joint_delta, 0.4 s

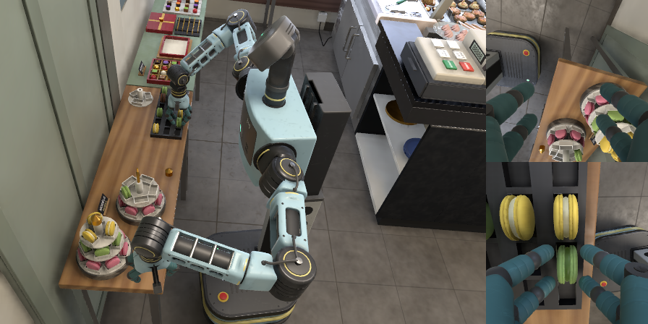R joints 49 101 -81 124 -102 60 38, 298 -415 41, -1 0 -100, -98 18 1, 25, tips 19 -20 131, 19 21 131, -19 20 131, -19 -20 131. L joints 108 86 -99 108 -76 93 30, 411 373 241, 2 -20 -98, 99 11 0, 63, tips 19 40 131, 19 -40 131, -19 -40 131, -19 40 131. Torso joints 691. Base. Camera 378 896 1203, -19 -66 -73, -98 16 11

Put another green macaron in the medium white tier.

R492491493493488488506499t500500500i500500500m500500500r500500500 Lt500500500i500500500m500500500r500500500 B500500500
